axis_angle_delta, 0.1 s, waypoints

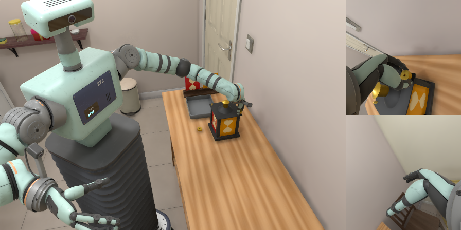R 447 -341 581, 61 74 -27, 77 -63 0, 81, tips 13 -10 103, 18 89 104, 3 90 105. L 465 530 180, 0 0 -100, 3 -100 0, 21, tips 13 -22 104, 20 -56 105, 5 -55 105. Base. Camera 709 -502 1008, -41 65 -63, 87 49 -6

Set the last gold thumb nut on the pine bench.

right position: -0.1 0.1 0.1
left position: 0.0 -0.1 0.2; rotation: 0.00 0.01 1.00 27.8; gripper: 0.6; thumb: 0.1 -1.3 -0.4; index: -0.1 0.7 -0.2; middle: 0.1 0.5 -0.3
base: 0.0 0.0 0.0
